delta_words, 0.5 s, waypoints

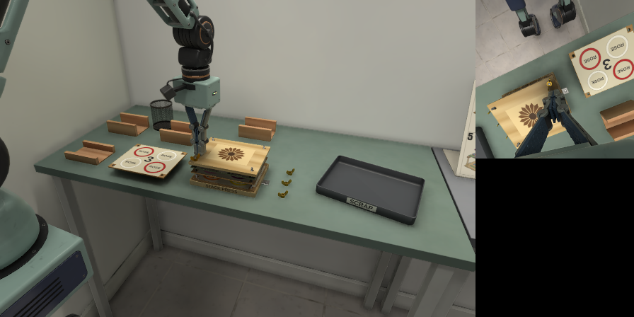R -93 387 714, 0 100 0, -89 0 46, 0. Base. Camera 478, 1 51 86, 100 -1 0

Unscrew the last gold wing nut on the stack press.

R left 29 up 2 near 40 ccw 1 open 1 B500500500
